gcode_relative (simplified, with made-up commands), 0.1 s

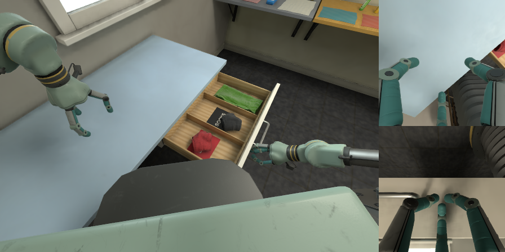R 332 -347 725, 42 49 -76, -41 85 32, 13, tips 0 -15 147, 13 7 146, -12 7 146. L 429 262 980, 0 0 -100, 47 -88 0, 101, tips 0 59 147, 51 -29 147, -50 -29 147. Base. Head -8 56. Camera 94 -11 1369, 55 -8 -83, -14 -99 0

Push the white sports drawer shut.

T1 G91 G1 X8.9 Y10.6 Z0.1 A0.0 B0.0 C0.0 S14.0
T2 G91 G1 X0.0 Y0.0 Z0.0 A0.0 B0.0 C0.0 S100.5
